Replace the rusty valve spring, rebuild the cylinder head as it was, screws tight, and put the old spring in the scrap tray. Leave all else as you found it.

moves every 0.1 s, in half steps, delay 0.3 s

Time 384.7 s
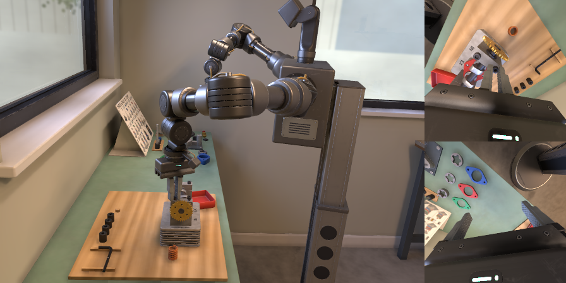C518 R501601670500600500581500441110e532512719 L475629503500600501409500458012e509541457

L496500498500634502500
L496500498500634502500
L496500498500636502500e498494504
L496500498500636502500
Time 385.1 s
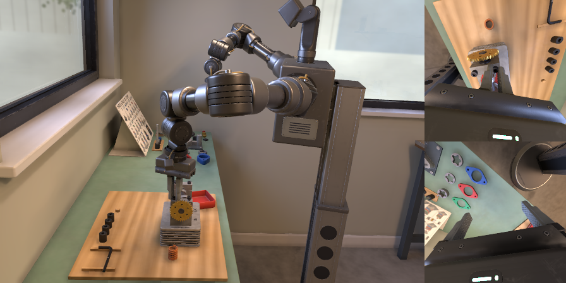C518 R501601670500600500581500441110e532512719 L475629503500600500411500545012e509539457

L494500498500634502500
L494500500500636502500
L494500500500634502500e500494500
L494500502500634502500
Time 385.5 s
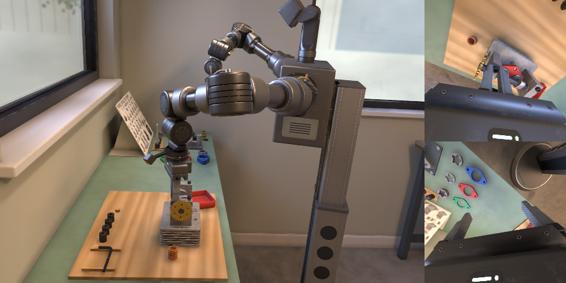C518 R501601670500600500581500441110e532512719 L476629503501600500479500598012e508539457

L496500502500636502500
L496500502500634502500e498496504
L496500504502636502500
L496500504502636500500
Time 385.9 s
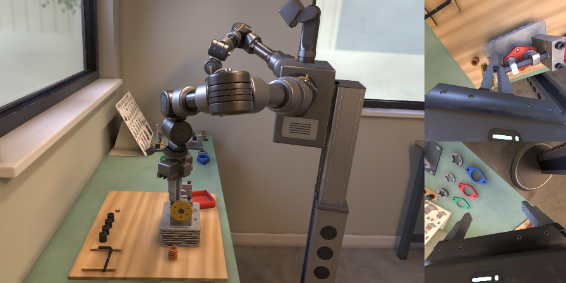C518 R501601670500600500581500441110e532512719 L475629502501600500564500577012e508538457

L498500504500634500500e498496502
L498500504500634500500
L500500504500626500500
L500500504502586500500
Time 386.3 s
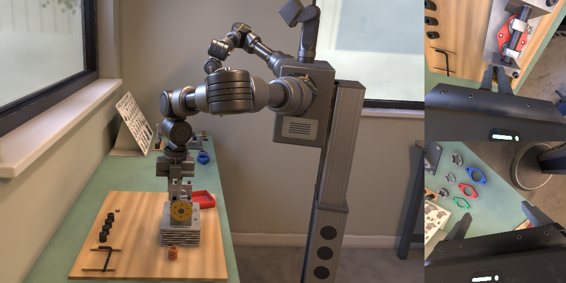C518 R501601670500600500581500441110e532512719 L475630502500600500600500499012e508538457

hold
hold
L500500502500500500500
hold
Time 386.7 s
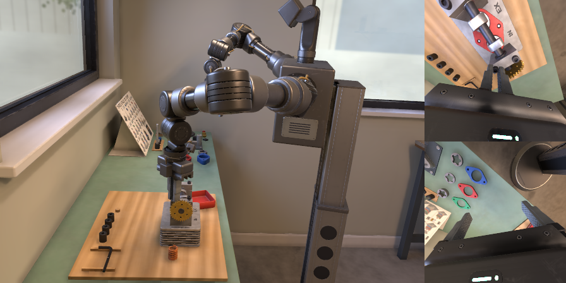C518 R501601670500600500581500441110e532512719 L475630502500600500569500428012e508538457

L500500502500474500510e500494500
L500500502500426500509
L500500502500384500500
L500500502500368500500e498502502
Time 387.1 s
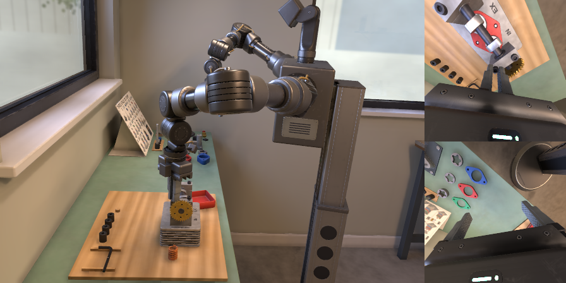C518 R501601670500600500581500441110e532512719 L475630502500600500567500426012e508538457

L500498500500366500500
L500498500500366500500
L502498500500364500500e502502498
L500500500500364500500
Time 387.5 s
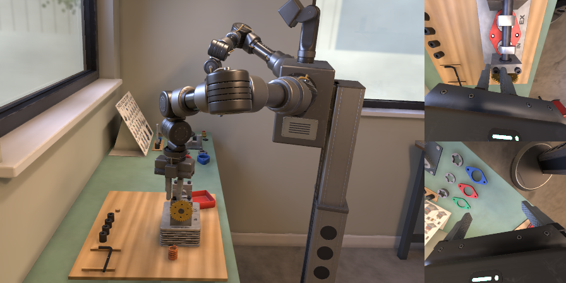C518 R501601670500600500581500441110e532512719 L475630502500600500599500490021e508538457

L500498500500366500500
L500500500500364500500e502502496
L500498500500366500500
L500498500500366500500
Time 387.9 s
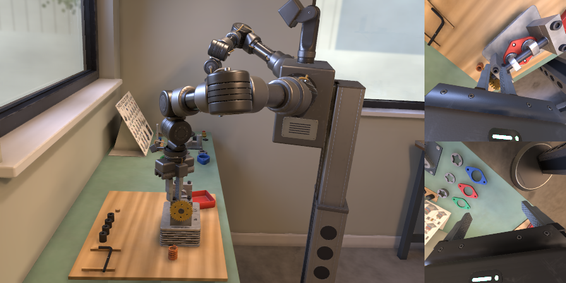C518 R501601670500600500581500441110e532512719 L475629502500600500570500572021e508538457

L500498500500366500500e500502500
L502500500500364500500
L500500502500364500500
L502500500500366500500e500502500
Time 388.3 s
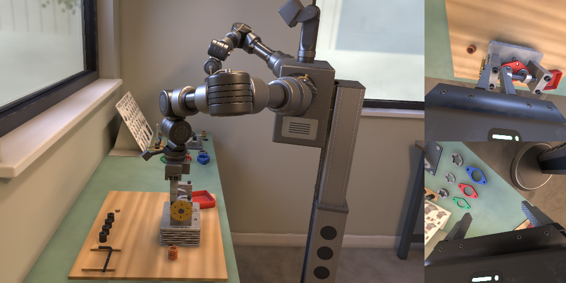C518 R501601670500600500581500441110e532512719 L475629502500600500488500599021e509539457

L500498500500366500500
L500498500500366500500
L500500500500366500500
L500500500500366500500e500498500
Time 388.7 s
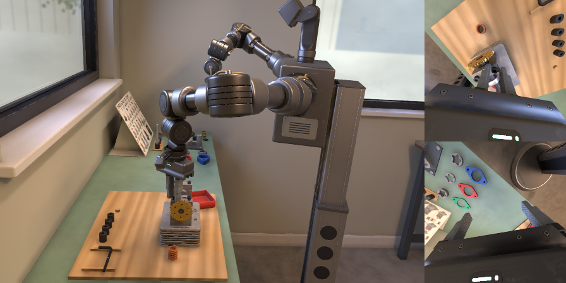C518 R501601670500600500581500441110e532512719 L475629502500600500414500552021e509540457

L500500500500366500500
L500498500502366500500
L502498500502366498500
L502498500502366500500e500500502
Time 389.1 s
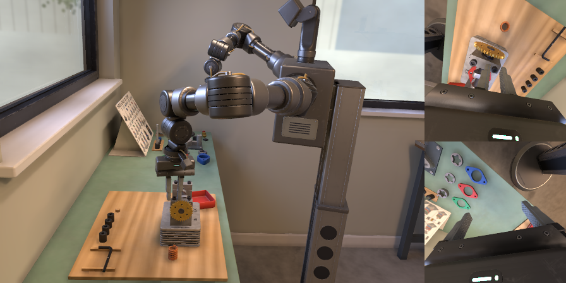C518 R501601670500600500581500441110e532512719 L475629502499600500406499466021e509540457

L500500500500418500479
L498498500500514500500
L500500500500594500500
L500500500500628500500
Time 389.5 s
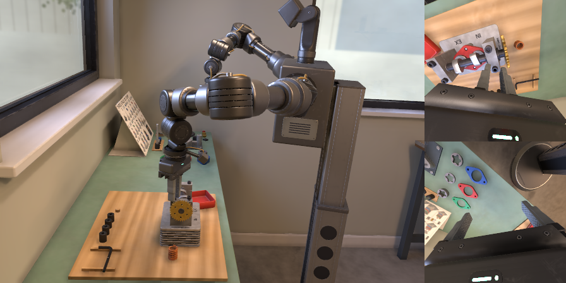C518 R501601670500600500581500441110e532512719 L475629502500600500467500406021e509541456

L500500498500636500500e498492504
L500500498498634500500
L500500498498634502500
L498500498500634502500
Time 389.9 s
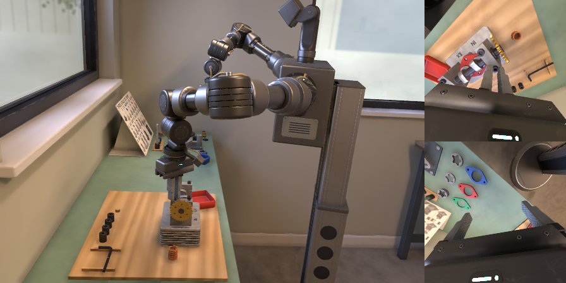C518 R501601670500600500581500441110e532512719 L475629503500600501421500439012e509541456

L498500498500636500500e500496500
L498500498500634502500
L496498498500634502500
L496498498500634502500e500494502
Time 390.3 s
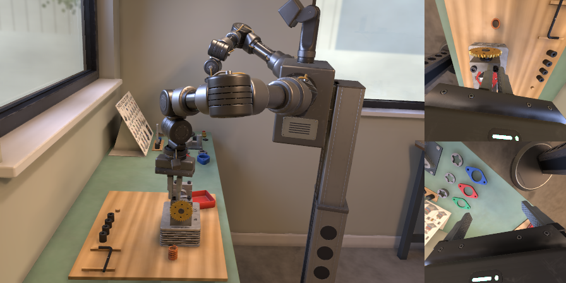C518 R501601670500600500581500441110e532512719 L475629503500600501403500524012e509540457

L498500500500634502500
L498500500500634502500
L498498500500634502500
L498498500500636502500e500492502
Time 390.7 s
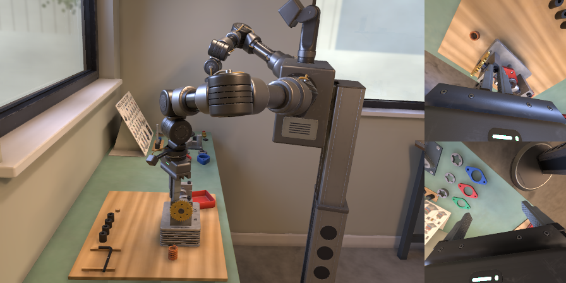C518 R501601670500600500581500441110e532512719 L475629503500600501458500591011e509539457

L496498500500634502500
L498498500500634502500
L498498500500634502500
L498498500500636500500e500494500
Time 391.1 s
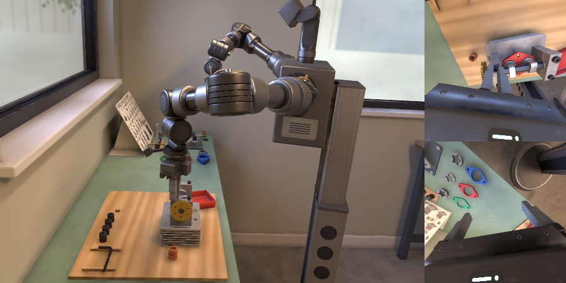C518 R501601670500600500581500441110e532512719 L475629502500600500545500589011e509539457

L498498502500636500500
L498498502500634500500
L498498502500634502500e498494504
L498498502500634502500
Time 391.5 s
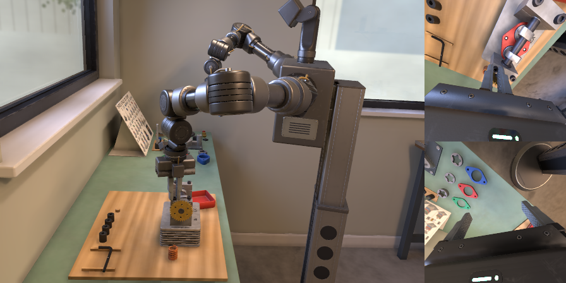C518 R501601670500600500581500441110e532512719 L475629502500600500598500520011e509538457

L498498502500610502500
L498498500500560500500
hold
L498498500500504500500
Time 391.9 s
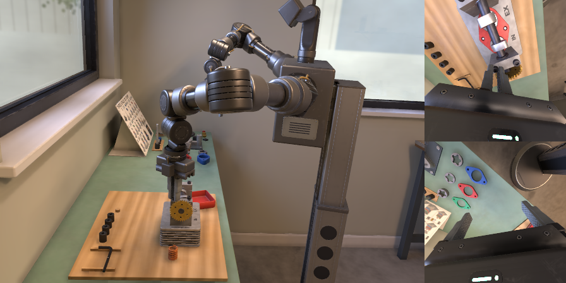C518 R501601670500600500581500441110e532512719 L475629502500600500578500437011e508537457

hold
L498498502500500500510
hold
hold
L500498500
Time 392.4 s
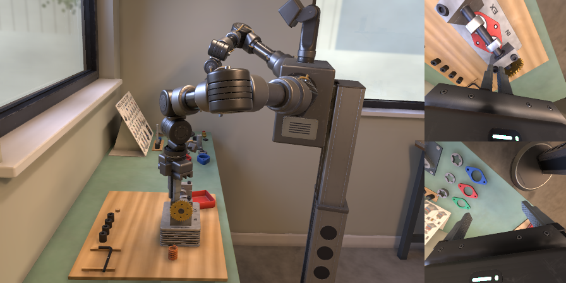C518 R501601670500600500581500441110e532512719 L475629502500600500567500426012e508537457

L502500500500492502500
L502500500500452500500
L502500500500404500500e500498500
L500500498500374500500
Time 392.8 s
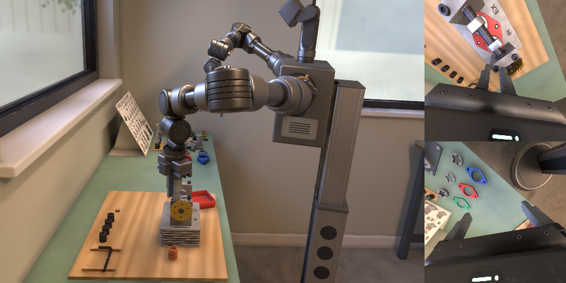C518 R501601670500600500581500441110e532512719 L474629503500600500567500426022e508537458

L500500500500366500500
L500500500500366500500e500502500
L502500500500366500500
L500500500500366500500
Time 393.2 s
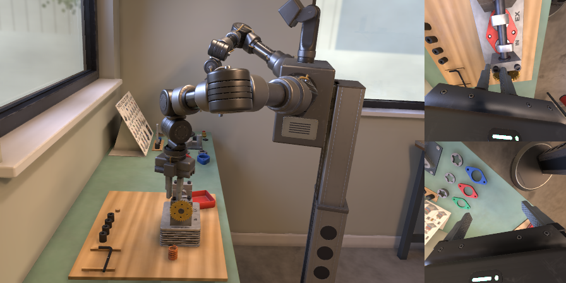C518 R501601670500600500581500441110e532512719 L475629502500600500598500478022e508537457

L502500500500382500479
L500500500500464500500e500498500
L500500500500558500500
L498500500500618500500
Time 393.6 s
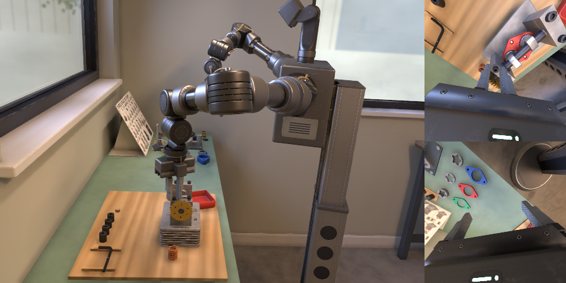C518 R501601670500600500581500441110e532512719 L475629502500600500578500562022e508538457

L500500500500634500500e498494504
L498500498500634500500
L498500498500634500500
L498500500500634500500
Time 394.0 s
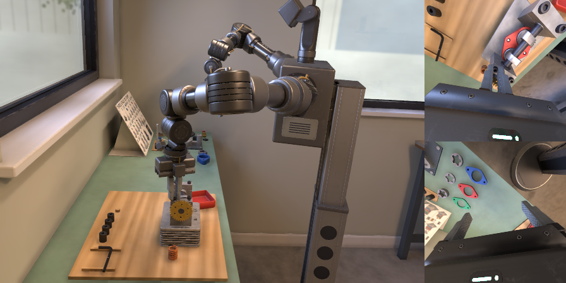C518 R501601670500600500581500441110e532512719 L475629503500600500595500531012e508538457

L498500500500628502500e500494502
L498500500500586502500
hold
hold
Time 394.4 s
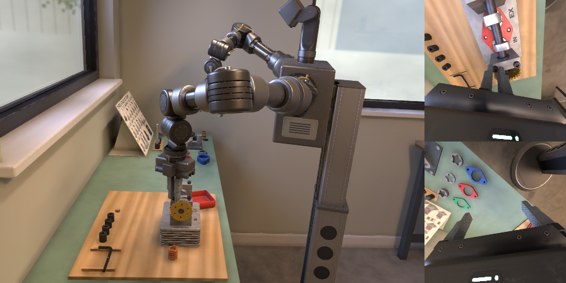C518 R501601670500600500581500441110e532512719 L475629502500600500584500446012e508537457

hold
L500500502500502500510
hold
hold
hold
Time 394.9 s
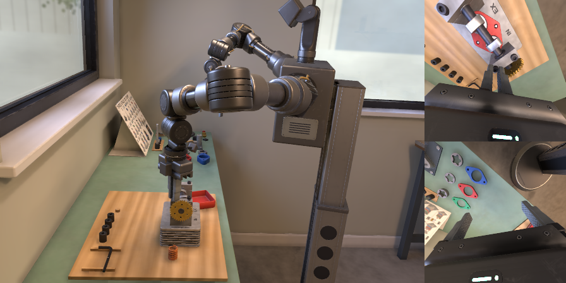C518 R501601670500600500581500441110e532512719 L475629502500600500567500426012e508537458

L502498500
L502490500
L500480500500494500500
L500480500500466500500
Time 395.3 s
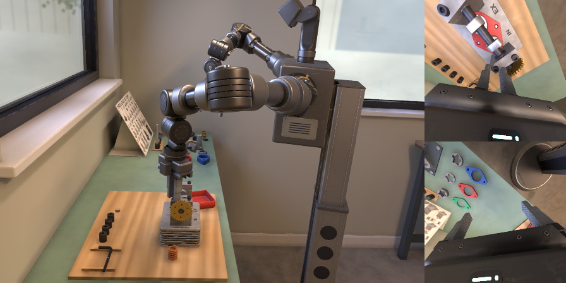C518 R501601670500600500581500441110e532512719 L475629503500600500566500425022e508536458

L502484500500434498500
L502488500500410498500
L502488500500398500500e502496500
L504490500500392500500e504496498
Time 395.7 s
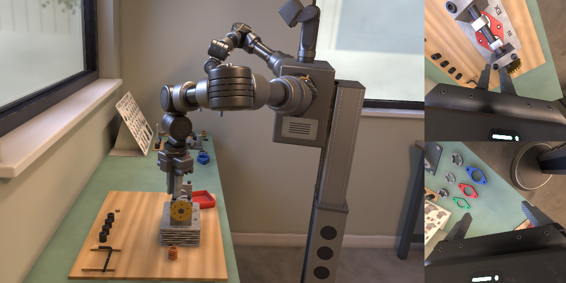C518 R501601670500600500581500441110e532512719 L475626503500600500576500435022e509536457

L506490500500392500500e504496498
L506492500500392500500e504500496
L506492500500392500500e504502496
L508494501500392500500e506500494
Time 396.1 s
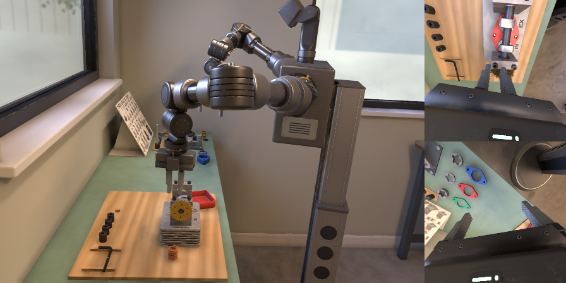C518 R501601670500600500581500441110e532512719 L475624503500600500600500497022e509535457

L508494501500392500500e506500494
L510494501500392500500e504502498
L510494501500392500500e504500498
L510496501500392500500
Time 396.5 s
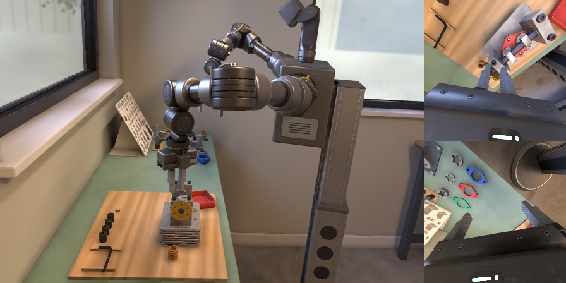C518 R501601670500600500581500441110e532512719 L477622503500600500577500564022e510535456

L510496501500392500500
L512498501500392500500
L514498501500390498500
L514498501500392498500e504498498
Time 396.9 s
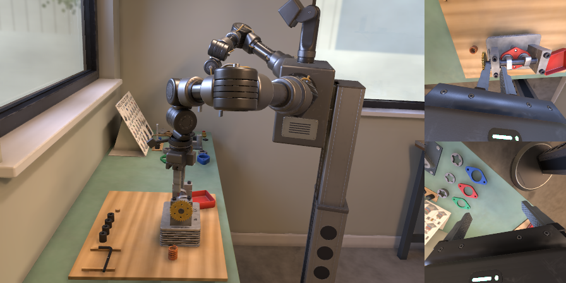C518 R501601670500600500581500441110e532512719 L478621503500600500516500599022e511535455

L514498501500392500500e506496496
L514498501498392500500e504500496
L514498501500390500500e506502496
L512500501500390500500
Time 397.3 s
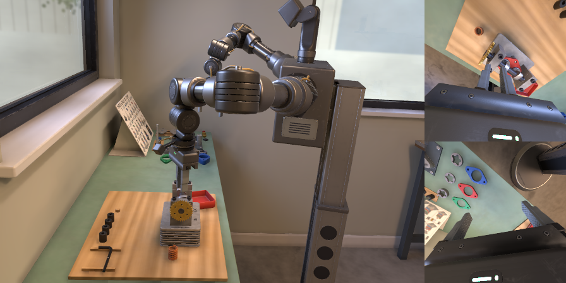C518 R501601670500600500581500441110e532512719 L481621503501600500447500585022e513537454

L512500501500392500500
L512500501500392498500
L512500501500392498500
L510502501500392500500e504498498
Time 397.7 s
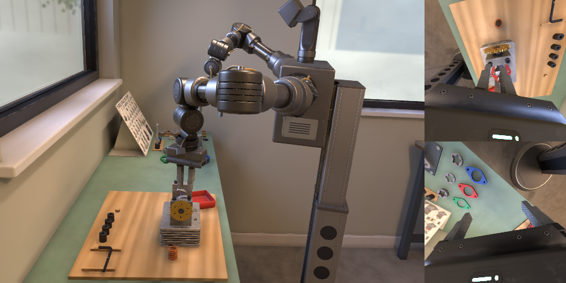C518 R501601670500600500581500441110e532512719 L483621503500600500404500527022e514536454

L508504501500392500500
L506506500500392500500
L506508500500394500500
L502510500500406500500
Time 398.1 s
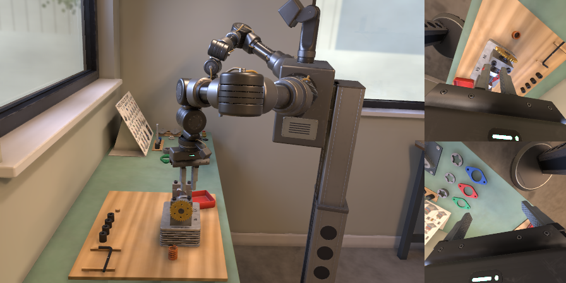C518 R501601670500600500581500441110e532512719 L485621503500600500410500457022e515537453

L500510500500424500500e498500502
L500512500500452498500
L500512500
L500508500500496500500
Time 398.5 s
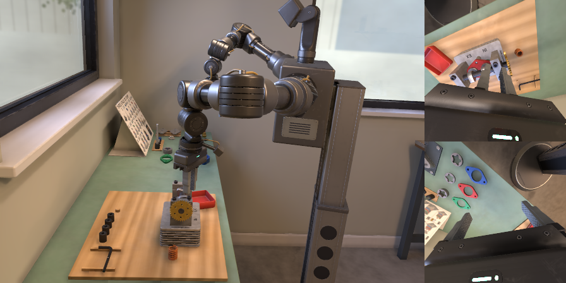C518 R501601670500600500581500441110e532512719 L486623503500600500456500410022e515538453

hold
hold
hold
hold
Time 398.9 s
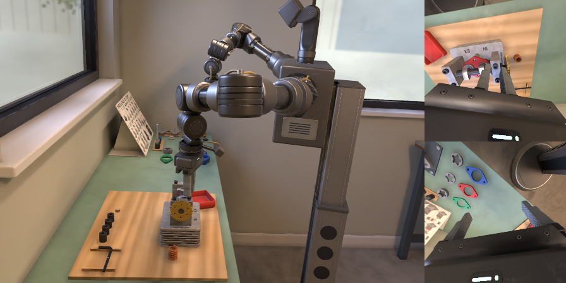C518 R501601670500600500581500441110e532512719 L486625503500600500469500405022e514538453

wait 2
L502508500500476500500
L502514500500452500500
L502518500500436500500
L500516500500438500500
L500512502500458500500
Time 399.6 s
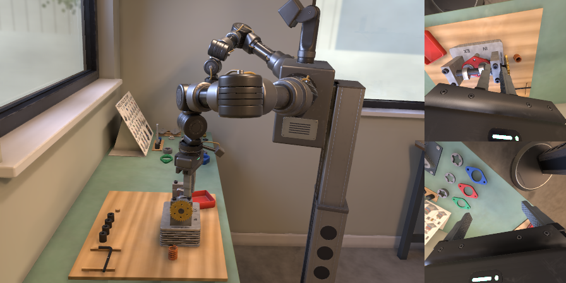C518 R501601670500600500581500441110e532512719 L486625503500600500473500404022e514539453

L500506502500482500479
hold
hold
hold
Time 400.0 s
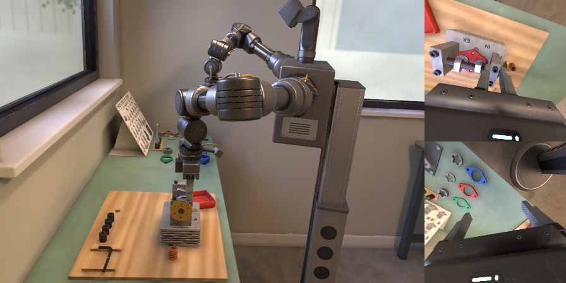C518 R501601670500600500581500441110e532512719 L486628503500600500511500401022e514540453

hold
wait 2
L500502502500508500500
L500502502500550500500e498496500
L500502502502596500500
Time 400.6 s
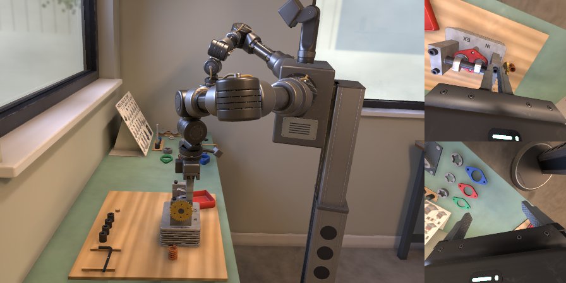C518 R501601670500600500581500441110e532512719 L486628503500600500512500401012e513540453

L500502502502626500500
L502502500500634500500e502498498
L502502500500636500500
L500502500500636500500
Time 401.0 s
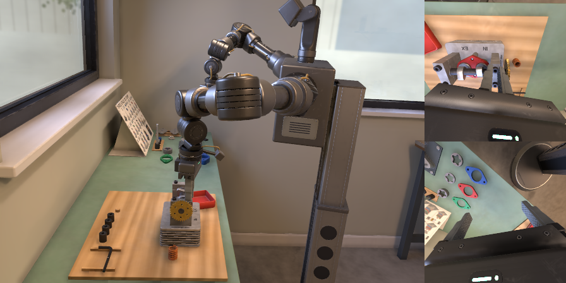C518 R501601670500600500581500441110e532511719 L486628503500600500473500404012e513540453

L500502500500634500500e500498500
L500502500500634500500
L500502500500636500500
L500502500500634500500
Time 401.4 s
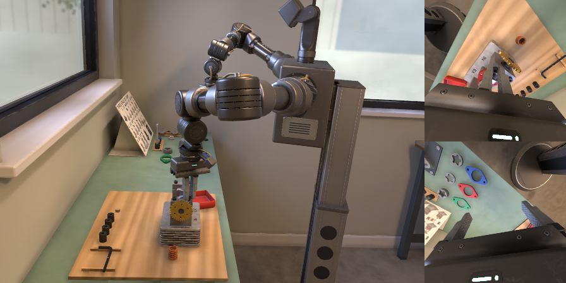C518 R501601670500600500581500441110e532512719 L486628503500600500408500461012e514540453

L500502500500632500500e500498498
L500502500500632500500
L500502500500634500500
L500502500500634500500e500498500
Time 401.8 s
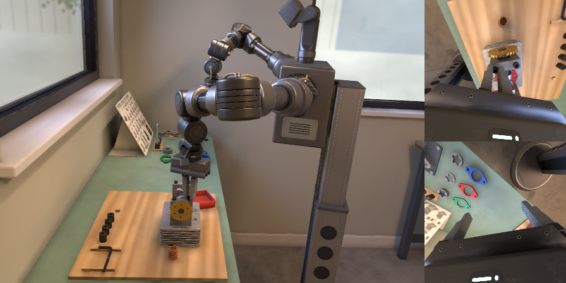C518 R501601670500600500581500441110e532512719 L486629503500600500412500547012e513540453

L500502500502634500500
L500502502502634500500
L500502502500634500500
L500502502500634500500e498496502
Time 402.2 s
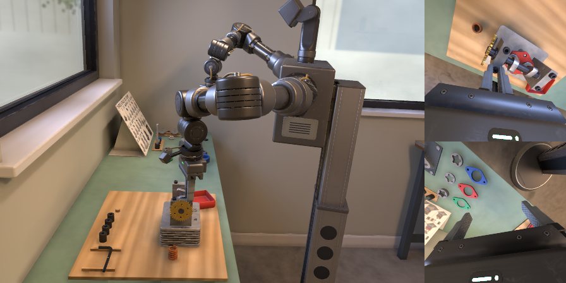C518 R501601670500600500581500441110e532512719 L486629503500600500481500598012e513540453

L500502502500634500500
L500502502502634500500
L500502502502632500500e500500502
L500502502502634500500
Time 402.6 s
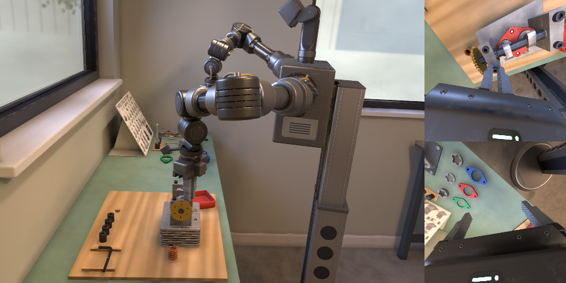C518 R501601670500600500581500441110e532512719 L486629503500600500564500576012e513540453

L500502502500632500500
L500502502500634500500
L500502502500634500500e500498500
L500502502500626500500
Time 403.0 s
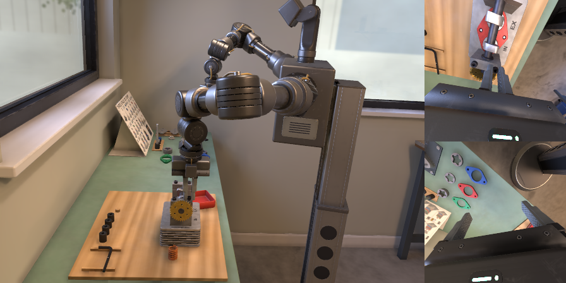C518 R501601670500600500581500441110e532512719 L486629503500600500600500498012e513539453

L500502502500584500500
L500502502500538500500
hold
hold
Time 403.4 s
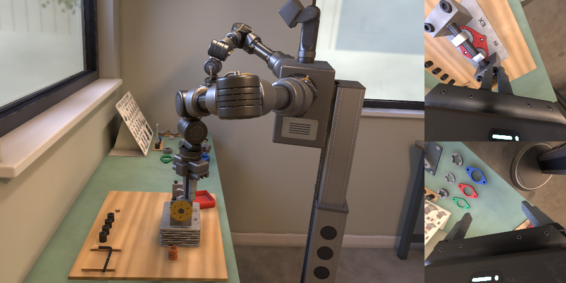C518 R501601670500600500581500441110e532512719 L486629503500600500565500424012e513539453

L500500500500500500500
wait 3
L500500502500450500510
L500500502500400500509
L500500500500368500500e500500500
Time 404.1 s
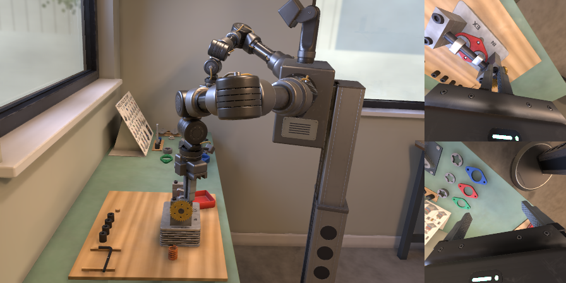C518 R501601670500600500581500441110e532512719 L486629503500600500558500418012e513540453

L500500500500366500500
L502500500500366500500
L502500500500366500500e502500498
L500500500500364500500
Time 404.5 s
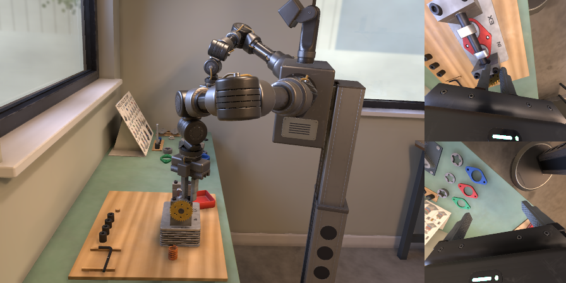C518 R501601670500600500581500441110e532512719 L486629503500600500591500458021e513540454

L500500500500366500500
L500500500500366500500e500498500
L500500500500366500500
L500498500500366500500
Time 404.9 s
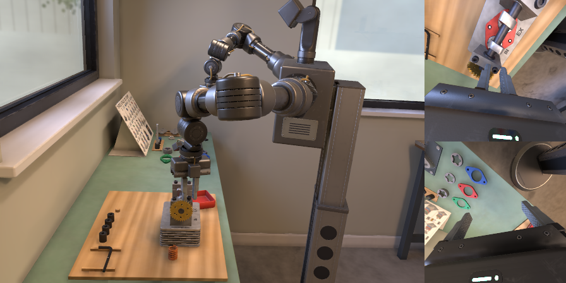C518 R501601670500600500581500441110e532512719 L486629503500600500589500545021e513540453

L500500500500366500500
L502500500500366500500e502496500
L500500500498366500500
L500498500498366500500
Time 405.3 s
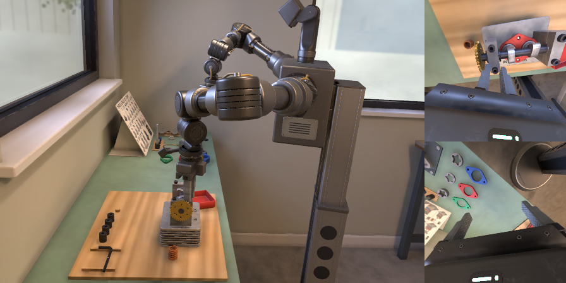C518 R501601670500600500581500441110e532512719 L486629503500600500520500598021e514540453

L500498500500366500500
L502500500500364500500
L500500500500364500500e500498498
L500500500500366498500
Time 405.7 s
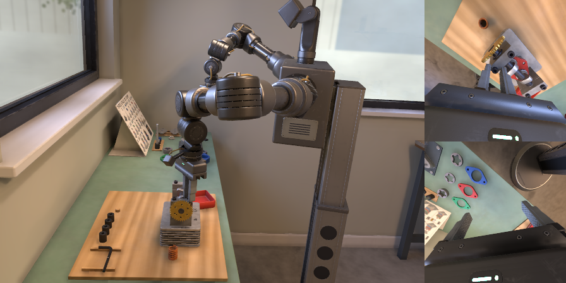C518 R501601670500600500581500441110e532512719 L486629503500600500437500578021e513540453

L500500500500364500500
L502500500500366500500e500498502
L500500500500366500500
L500498500500366500500
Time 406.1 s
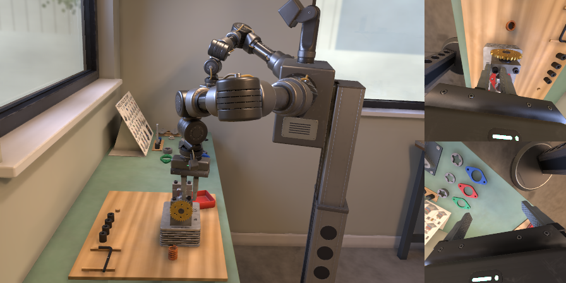C518 R501601670500600500581500441110e532512719 L486629503500600500400500499021e514540453

L500500500500380500479
L502500500500466500500
L500500500500560500500e500494500
L500500500500618500500
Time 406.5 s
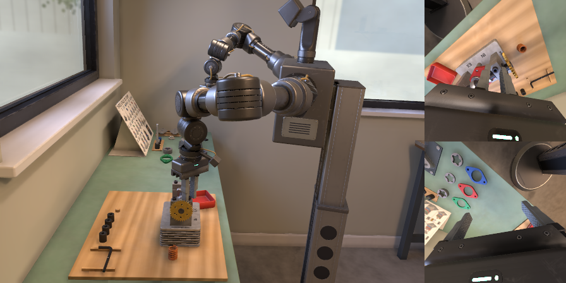C518 R501601670500600500581500441110e532512719 L486629503500600500439500421021e514540453

L500500500500632500500
L500500500500636500500
L500500500500636500500e498496504
L500500500500636500500
